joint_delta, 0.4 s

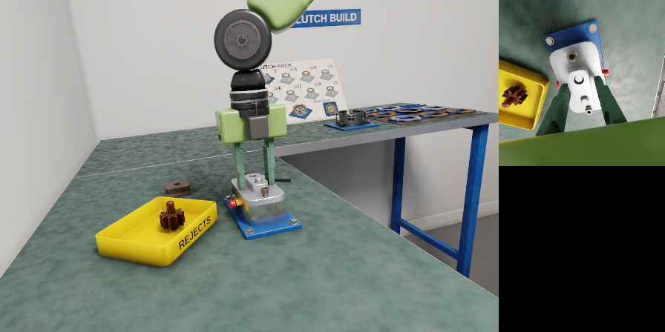R joints -1 44 89 0 47 70, 940 16 55, 0 0 -100, -93 -37 0, 42. Torso joints 595. Base. Camera 886 571 260, 11 -95 -29, -99 -9 -8

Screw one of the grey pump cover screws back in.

R481492517500491519500 B500500500
